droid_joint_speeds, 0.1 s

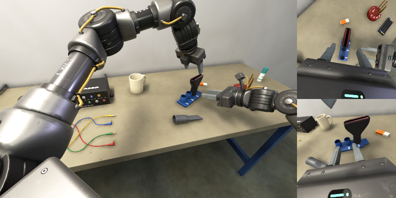R joints 74 10 -60 63 -46 7 -123, 705 83 90, 28 88 -38, 95 -30 1, 36. L joints 111 23 -93 72 -73 -2 -56, 723 176 191, 53 -16 -83, -29 -96 0, 66. Torso joints 613. Camera 122 45 471, 66 42 -63, 53 -85 0

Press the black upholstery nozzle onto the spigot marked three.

[-0.01, 0.03, 0.02, 0.07, -0.01, -0.03, 0.03, 0.67, 0.01, 0.00, 0.01, 0.03, -0.01, -0.01, 0.02, 0.40, 0.000]
